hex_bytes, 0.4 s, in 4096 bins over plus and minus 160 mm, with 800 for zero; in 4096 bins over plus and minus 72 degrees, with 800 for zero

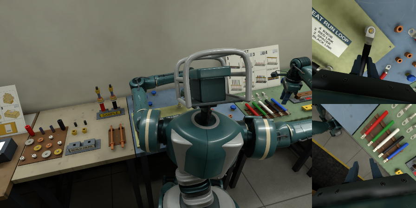R 644 637 798, 0 100 1, 32 -1 95, 33. L 165 733 923, 0 100 0, 74 0 67, 18. Base. Camera 822, -3 62 79, 100 6 0

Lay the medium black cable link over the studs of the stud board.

800800800800800800B378047F58358027FF811EBA800800800
